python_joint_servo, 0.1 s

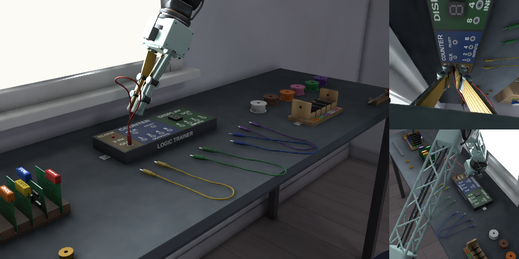R joints 56 55 96 74 25 -116, 668 -700 112, 52 -5 -85, 13 99 2, 10. Torso joints 223. Camera 1311 154 466, -66 -65 -37, -70 71 -1
arm.servo_j([0.975, 0.955, 1.681, 1.286, 0.431, -2.020])
arm.gripper.move(0.010)
torso.move(0.223)

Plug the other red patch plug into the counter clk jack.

arm.servo_j([0.983, 0.965, 1.698, 1.357, 0.431, -2.052])
arm.gripper.move(0.000)
